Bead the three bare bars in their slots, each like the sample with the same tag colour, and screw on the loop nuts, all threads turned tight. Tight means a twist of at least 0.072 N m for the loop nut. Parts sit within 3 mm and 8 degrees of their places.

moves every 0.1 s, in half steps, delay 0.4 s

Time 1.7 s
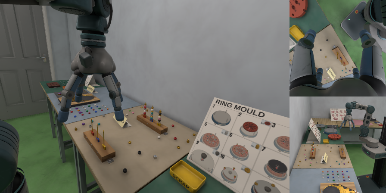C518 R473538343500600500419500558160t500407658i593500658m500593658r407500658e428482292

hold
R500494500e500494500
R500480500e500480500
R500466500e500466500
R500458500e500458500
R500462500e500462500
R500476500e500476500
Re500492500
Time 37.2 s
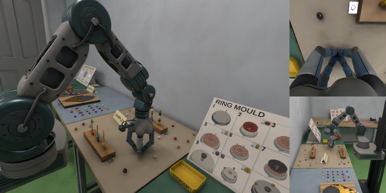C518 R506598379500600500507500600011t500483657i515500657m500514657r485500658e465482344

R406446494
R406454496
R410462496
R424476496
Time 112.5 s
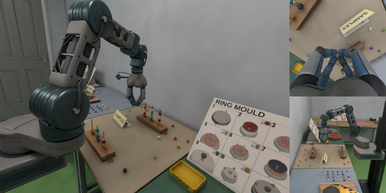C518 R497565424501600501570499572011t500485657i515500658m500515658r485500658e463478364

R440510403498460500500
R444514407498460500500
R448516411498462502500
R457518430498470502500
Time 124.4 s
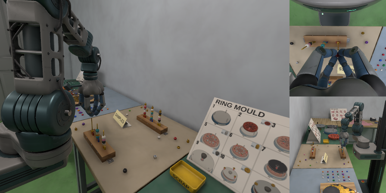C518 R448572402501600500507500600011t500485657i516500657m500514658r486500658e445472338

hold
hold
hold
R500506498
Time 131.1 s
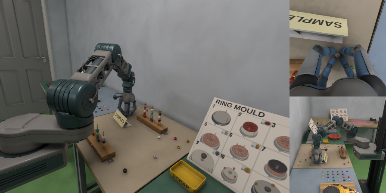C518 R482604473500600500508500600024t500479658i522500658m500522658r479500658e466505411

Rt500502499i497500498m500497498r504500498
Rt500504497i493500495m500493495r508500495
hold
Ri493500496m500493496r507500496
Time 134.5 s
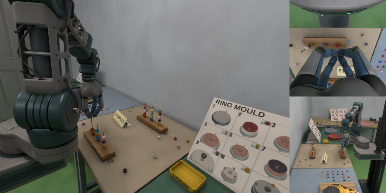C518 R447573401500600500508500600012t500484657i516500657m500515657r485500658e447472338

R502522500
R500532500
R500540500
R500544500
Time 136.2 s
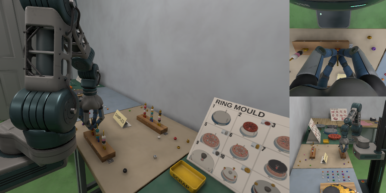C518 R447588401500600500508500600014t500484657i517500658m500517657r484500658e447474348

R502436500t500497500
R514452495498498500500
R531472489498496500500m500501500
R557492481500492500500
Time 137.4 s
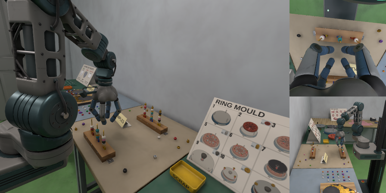C518 R468575394499600500497500600037t500472657i528500658m500528657r472500658e447472336

R596532466500486498500
R596534466500488498500e553526515
R596536466500488498500
R590536466500486498500
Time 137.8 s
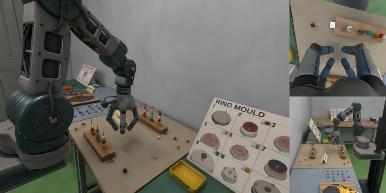C518 R492582385499600500485500599037t500472657i528500658m500528657r472500658e456474341

R581536472500488498500
R563534481500492498500
R543528486500494498500
R520520495
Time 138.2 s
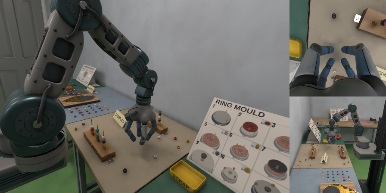C518 R509588378499600500477500597037t500472657i528500658m500528657r472500658e465479344

R506514500
hold
R500502500
hold
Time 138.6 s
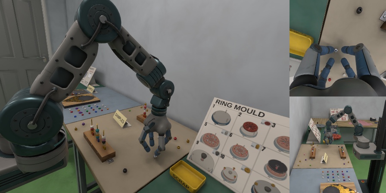C518 R523595373499600500470500595037t500472657i528500658m500528657r472500658e476484345

R500500500
hold
hold
R500514502500502500500
R500528502500504500500
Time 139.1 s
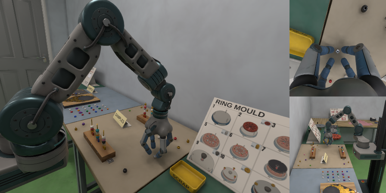C518 R524597373500600500469500595037t500472657i528500658m500528657r472500658e477485346

R500532500500506500500
R500526500
R500516500500502498500
R500508500500502498500
hold
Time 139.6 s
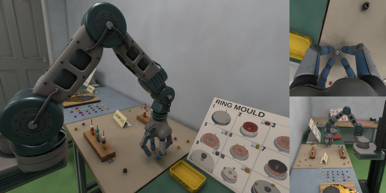C518 R524601373499600500471500596037t500472657i528500658m500528657r472500658e478486347

R500502500
hold
hold
Rt500505500i495500500m500495500r506500500
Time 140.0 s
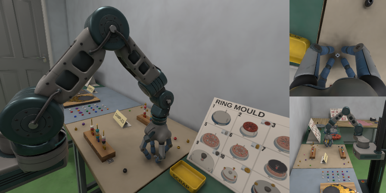C518 R524604373500600500473500596037t500472657i528500658m500528657r472500658e480488348

hold
Rt500505500i495500500
Rt500505500i495500500m500495500r506500500
Rt500505500i495500500m500495500r506500500
Rt500505500i495500500m500495500r506500500
Rt500505500i495500500m500495500r506500500
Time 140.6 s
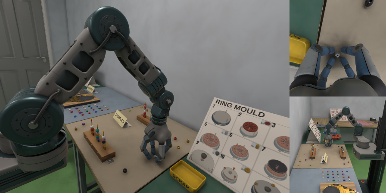C518 R524604374500600500473500596031t500475657i525500658m500525657r475500658e480488348

Rt500505500i495500500m500495500r506500500
Rt500505500i495500500m500495500r506500500
Rt500505500i495500500m500495500r506500500
Rt500505500i494500500m500495500r506500500
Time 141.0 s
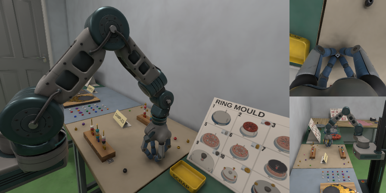C518 R524604374500600500473500596018t500482657i519500658m500519657r482500658e480488348

Rt500502499i496500498m500496498r505500498
Rt500504497i493500496m500493496r507500495
hold
R498502500m500494496
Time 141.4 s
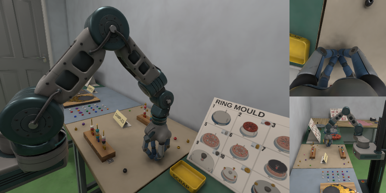C518 R524604374501600500473500596010t500486658i516500658m500515658r487500658e480488348

Rt500503498i494500497
hold
R500498500
R500482500
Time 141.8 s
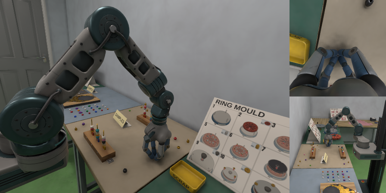C518 R524604373501600500473500596008t500487657i514500658m500514658r488500658e480488348

R498464500
R486460505500498500500
R469464513500496500500
R447464522500490500500
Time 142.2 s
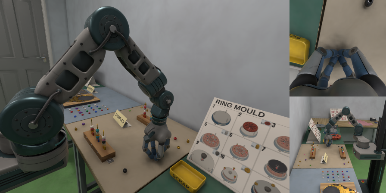C518 R524604373500600500473500596008t500487657i514500658m500514657r488500657e480488348

R425462526500486502500
R412462530500484502500
R408464534500484502500
R408466534500482500500
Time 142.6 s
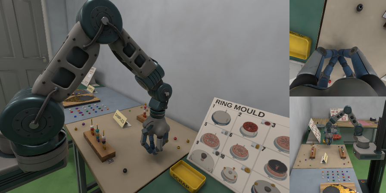C518 R521597375501600500472500596008t500487657i514500658m500514657r488500657e475483346

R406466534500482500500
R406468536500482502500
R406468536498482502500
R406470536500482502500
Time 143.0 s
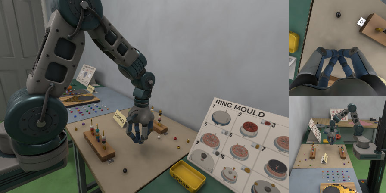C518 R501588382501600500460500592008t500487657i514500658m500514657r488500657e459476343

R404470536500482502500
R404470536500482502500
R406472536500482502500e486500493
R408476536500482502500e490500502
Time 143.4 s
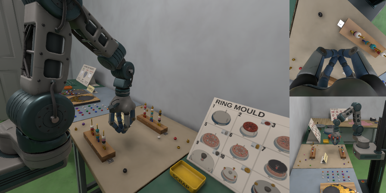C518 R484582388501600500450501586008t500487657i515500658m500514657r488500657e451473340

R414480530500482502500
R433486527500484504500
R451494520500488504500
R471500511500494502500
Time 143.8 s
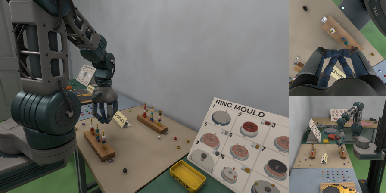C518 R461575396501600500437501578008t500487657i515500658m500514657r488500657e447472336

R488506505
R498504502500498500500
R500502500
hold
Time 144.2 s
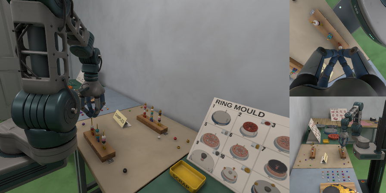C518 R449572401500600500430500572008t500487657i515500658m500514657r488500657e447472338

hold
R500506500i493500496m500495498r506500498
R500512500
R500516500
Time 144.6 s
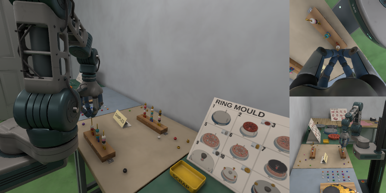C518 R447573402501600500429500570008t500487657i515500658m500514657r488500657e447472339

R502518500
R500526500
R500536500
R500538500
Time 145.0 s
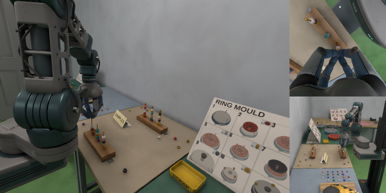C518 R447575402500600500429500571008t500487657i514500657m500514657r487500658e447472340

R500532500
R500520500
hold
hold
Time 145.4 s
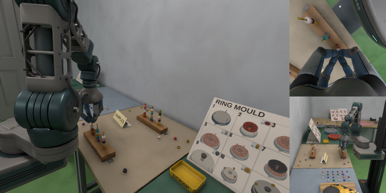C518 R447581402500600500429500571008t500487657i514500657m500514657r487500658e447472343

hold
Rt500501499i497500498m500497498r503500498
Rt500501500i499500500m500499500r501500500
Rt500498500i502500500m500502500r498500500
R500496500t500496500i504500500m500504500r496500500
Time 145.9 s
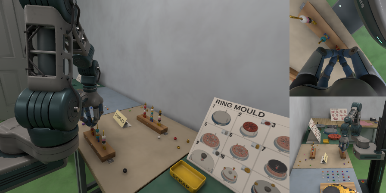C518 R447585401500600500429500570008t500487657i514500657m500514657r487500658e448473346

R500476500t500489500i511500500m500511500r487500500
R500454500t500487500i513500500m500512500r485500499
R504450500i509500500r489500499
R512458501500502500500
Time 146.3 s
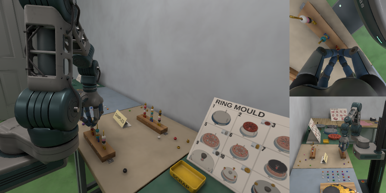C518 R447585401500600500429500571011t500486657i516500658m500516658r486500658e448473346

R538476504500506500500
R564496505498512500500
R588510506498518500500
R604514509500524500500
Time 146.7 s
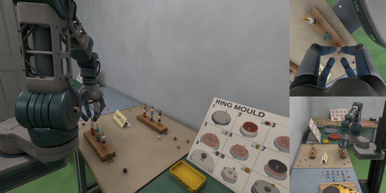C518 R448576401500600500429500571035t500473657i527500657m500527657r473500657e448472341

R610516509500526500500
R612518507500526500500
R612520509500528498500
R610520509502528498500e544524534
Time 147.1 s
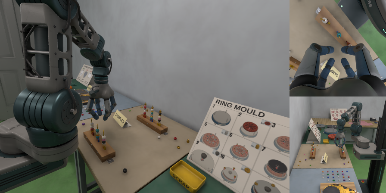C518 R462575403500600500437500577037t500472657i528500657m500528657r472500657e449472342

R610522509502526498500
R610522507500526498500
R610522509500528498500
R610524511500528498500
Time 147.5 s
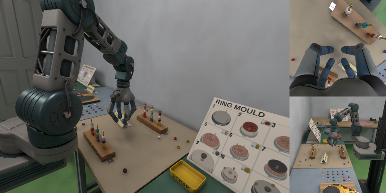C518 R486579405499600499453500589037t500472657i528500657m500528657r472500657e456475351

R610524509500526496500
R610524509500526496500
R608526511500528498500
R608526511502528498500
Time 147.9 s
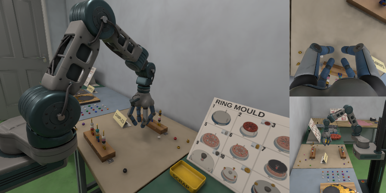C518 R510584406499600499472500596037t500472657i528500657m500528657r472500657e468481358

R606528511502526498500
R598528509500522498500
R578528508500516498500
R554526509500510496500e533546516
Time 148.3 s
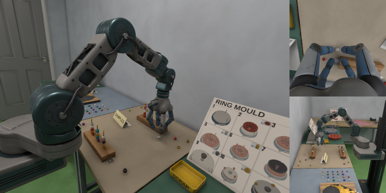C518 R533589408499600499491501600037t500472657i528500657m500528657r472500657e483489366

R528520505500506496500e516526509
R508514504e504512504
R500508504e498502500
hold
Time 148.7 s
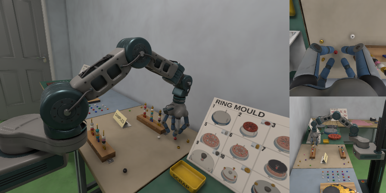C518 R552595409499600500506500600037t500472657i528500657m500528657r472500657e496500373

hold
hold
R500512502
R498524502
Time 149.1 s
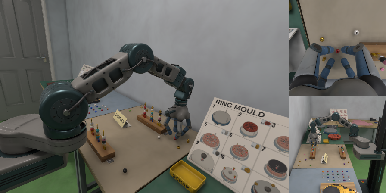C518 R554598410500600500508500600037t500472657i528500657m500528657r472500657e498505374

R498530502
R498528500
R500518500
R500508500
